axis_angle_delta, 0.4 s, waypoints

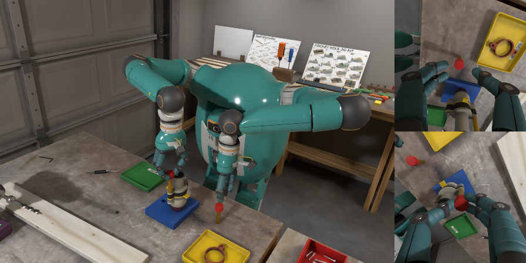R 491 28 184, -1 0 -100, 88 -47 0, 13, tips 0 -16 144, 12 15 145, -12 15 146. L 411 171 130, 0 0 -100, 98 21 0, 41, tips 0 30 145, 12 -29 147, -12 -29 147. Base. Camera 1101 511 721, -75 -48 -45, -56 83 4

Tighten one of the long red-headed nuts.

right position: 0.0 0.0 0.2; rotation: 0.00 0.00 -1.00 36.4; gripper: 0.0; thumb: 0.0 3.8 -2.6; index: 0.0 -3.1 -1.7; middle: 0.0 -3.2 -1.8
left position: 0.0 0.0 0.0; gripper: 4.2; thumb: 0.0 0.0 0.0; index: 0.0 0.0 0.0; middle: 0.0 0.0 0.0
base: 0.0 0.0 0.0
